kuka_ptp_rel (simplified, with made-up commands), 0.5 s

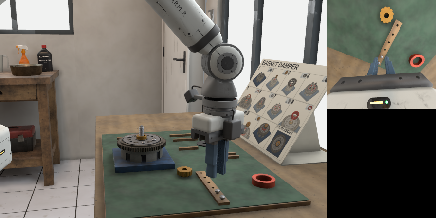R joints -5 46 92 0 43 -125, 645 53 890, -1 0 -100, 77 64 -1, 20. Torso joints 539. Base. Camera 522 -593 1155, 2 98 -21, 100 -2 0

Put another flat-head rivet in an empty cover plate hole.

PTP_REL {A1 0.41, A2 1.16, A3 -0.46, A4 0.06, A5 -1.01, A6 -0.70}
